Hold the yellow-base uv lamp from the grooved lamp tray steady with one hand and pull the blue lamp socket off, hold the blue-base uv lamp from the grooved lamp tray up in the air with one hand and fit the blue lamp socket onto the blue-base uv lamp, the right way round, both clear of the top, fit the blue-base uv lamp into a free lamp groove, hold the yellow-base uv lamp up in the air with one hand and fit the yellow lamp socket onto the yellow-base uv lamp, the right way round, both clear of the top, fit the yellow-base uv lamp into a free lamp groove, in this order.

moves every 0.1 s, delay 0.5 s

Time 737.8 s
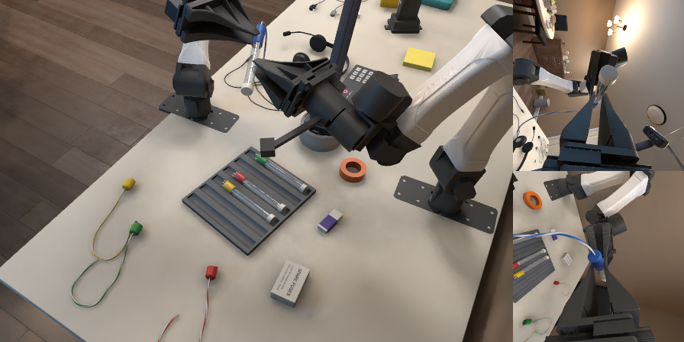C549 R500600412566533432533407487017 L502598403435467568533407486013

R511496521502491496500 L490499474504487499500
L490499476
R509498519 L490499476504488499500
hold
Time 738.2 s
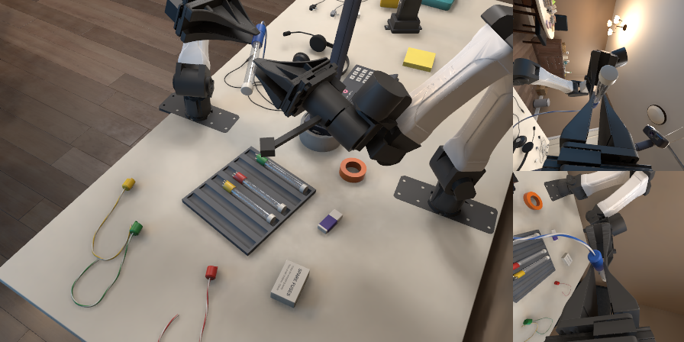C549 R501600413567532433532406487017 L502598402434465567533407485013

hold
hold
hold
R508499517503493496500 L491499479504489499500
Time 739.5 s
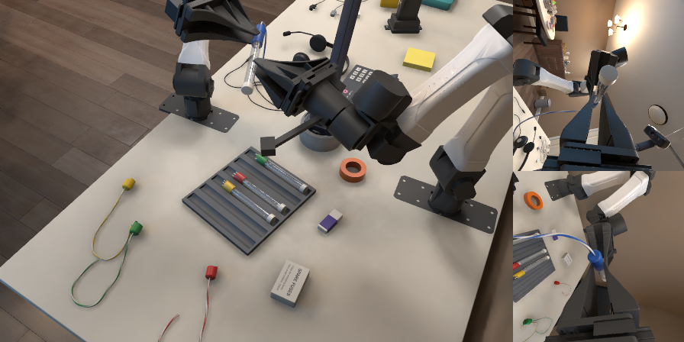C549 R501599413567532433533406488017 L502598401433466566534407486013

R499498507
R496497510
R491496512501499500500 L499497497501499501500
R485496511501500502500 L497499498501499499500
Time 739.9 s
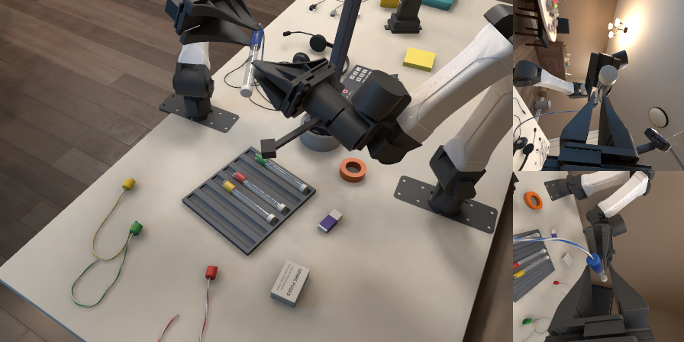C549 R501599414568532433533406489031 L501598401432466565533407486013

R477500503502502504500 L493503501503500495500
R470507492504503507500 L489509503504501490500
R462517478506504511500 L484516507506503483500
R455524467509504515500 L481522510508504478500
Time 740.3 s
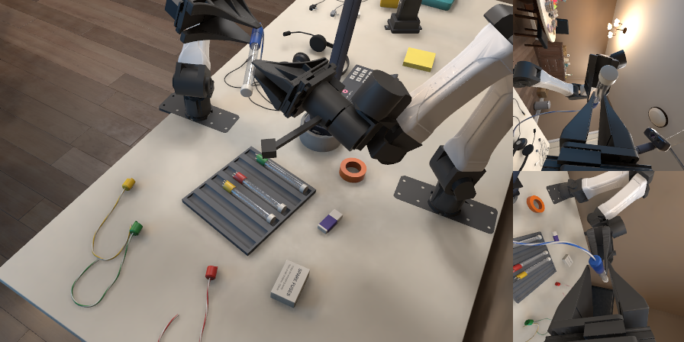C549 R500599415568532434532406488031 L501598401432466565533407486013

R450533463511504517500 L480526510509504474500
R448539463513503517500 L482530510510503472500
R448545467515501517500 L483535509510501469500
R448547472516499516500 L486539508510499467500
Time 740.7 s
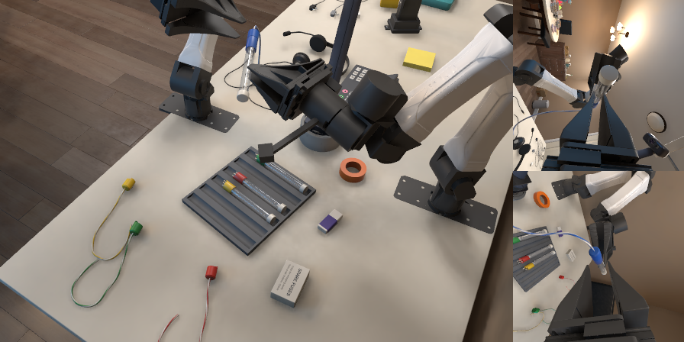C549 R492600417565537434537408484031 L499600401430469564526405483013

R450549479517496515500 L489543506510497465500
R452550484518494513500 L494544504510495464500
R456550489519492511500 L499545502509492463500
R460549493519491509500 L504544500507490463500
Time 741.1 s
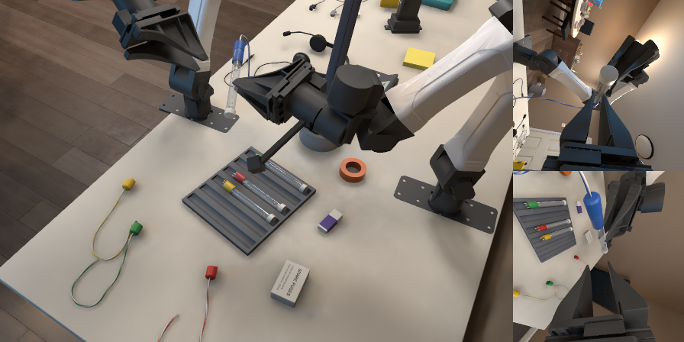C549 R475611404553558438553421471031 L492611405426486566492405471013

R464547498519490507500 L510544497505489464500
R468544502520489506500 L516543495504487464500
R472542506519488504500 L521539492502485465500
R476541509519487502500 L524535490501484466500
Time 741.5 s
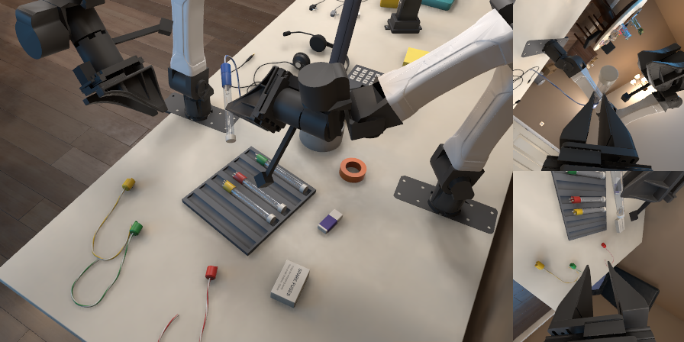C549 R456629395542579455569440458031 L488628407424512564453423458013

R482538509518487500500 L526529488499485468500
R485532509516488500500 L526524488498486472500
R490524508512491499500 L521517491497489479500
R495515507508493499500 L515510494498492486500
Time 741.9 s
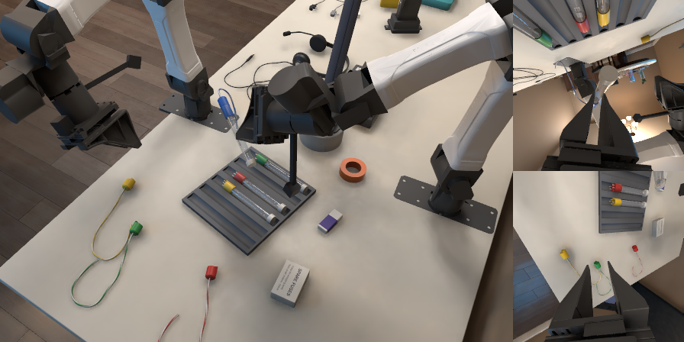C549 R443647393537591481579459456031 L492645407429544555429457444013

R498508504505496499500 L507504497499496493500
R498504501 L501501499
hold
hold
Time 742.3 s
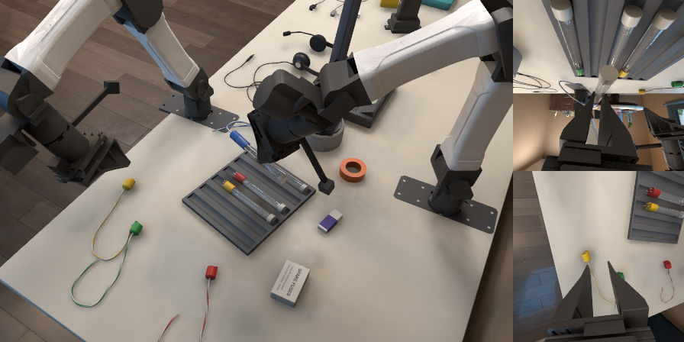C549 R435661396536593508587470461031 L502658403445572543430488430013

L498498500500499500500
hold
L498499501
hold
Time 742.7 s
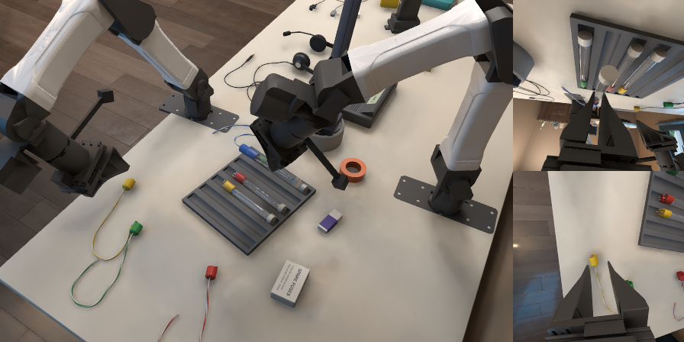C549 R434665398536592516589472463031 L507661401452579538434496425013

hold
R500504501501499500500 L498503500
R500509500 L497507500501500501500
R501516501502498500500 L498514501
R501521501503498499500 L499520502502501502500
R502524501503498499500 L499522501
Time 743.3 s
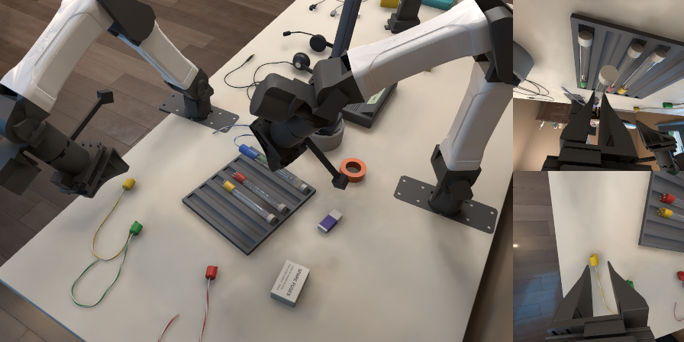C549 R434665398536592516589472463031 L507661401452579538434496425013

R501524501502498499500 L499522500502501501500
R502520501 L498518500
R501516501 L499514500501501501500
R500511500 L499509501
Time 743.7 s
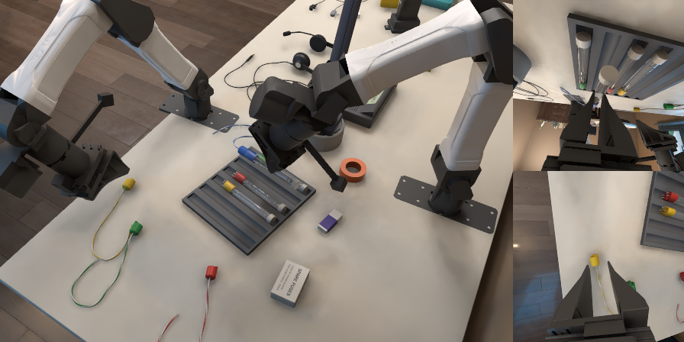C549 R433668398536592517589472464031 L506663401452579538434496425013

R500508501501500500500 L500506501
hold
hold
hold
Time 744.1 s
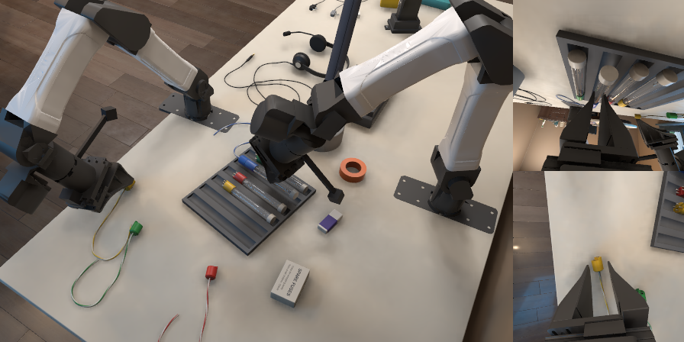C549 R434676398537591520589472464031 L506671401451578540434496425013

R501503501501499500469 L501503500500500499518
hold
hold
hold
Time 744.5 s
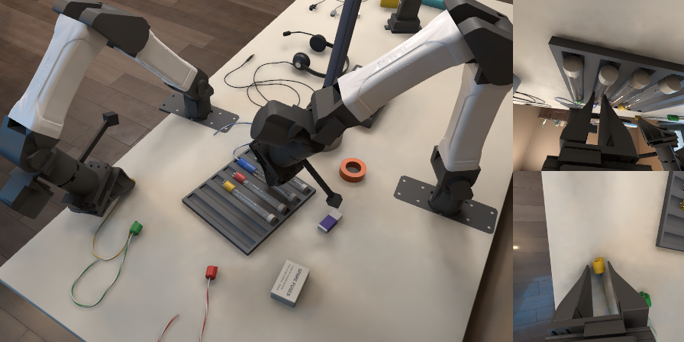C549 R434679398537591520589472464031 L505673401450577540433496426013

hold
hold
R500499500500500500500 L501498500
R500493500 L501492500500500500500
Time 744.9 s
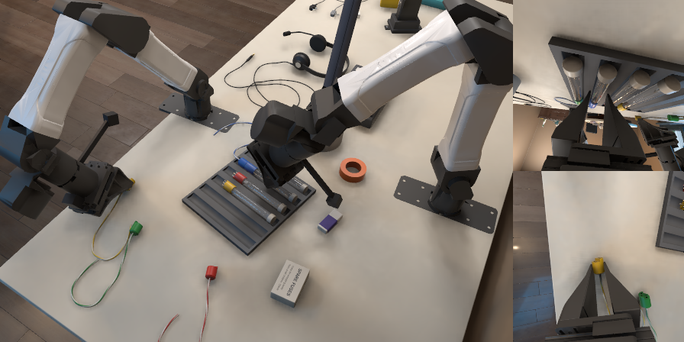C549 R434678398537591520589472465018 L505673401450577540433496426031

R500483500 L499483499
R499472498498500502500 L496475497
R497460495492502505500 L489471492
R493453493487504507500 L483473484499499501500
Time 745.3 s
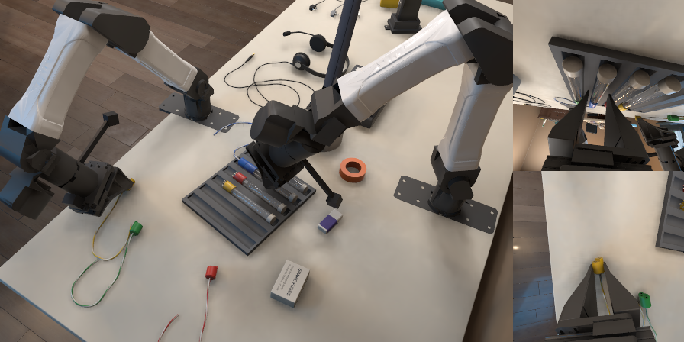C549 R434678398537591520589472464018 L505673401450577540433496426031

R491454489483505509500 L478479475
R489461485481505509500 L476489470499500499500
R490474485483504508500 L481497472499500498500
R492486486486502506500 L487500480499500498500
